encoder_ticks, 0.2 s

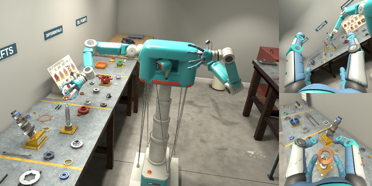R joints 16 93 -36 108 15 -50 -129, 496 -624 268, 75 -49 -45, -65 -42 -64, 60, tips 0 -34 123, 33 0 123, 0 39 124, -39 0 124. L joints 54 41 -3 108 -66 71 -104, 417 116 566, 2 -99 -14, -99 -4 12, 126, tips 0 73 123, 73 0 123, 0 -73 123, -73 0 123. Torso joints 559. Base. Camera 1787 -7 957, -90 -10 -43, -14 99 6
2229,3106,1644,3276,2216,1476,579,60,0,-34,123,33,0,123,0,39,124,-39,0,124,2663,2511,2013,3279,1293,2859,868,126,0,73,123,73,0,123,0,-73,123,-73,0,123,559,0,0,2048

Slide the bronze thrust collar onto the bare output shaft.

2244,3066,1633,3251,2199,1471,564,45,0,-34,123,34,0,123,0,-1,107,1,0,107,2663,2511,2013,3279,1293,2859,868,126,0,73,123,73,0,123,0,-73,123,-73,0,123,559,0,0,2048
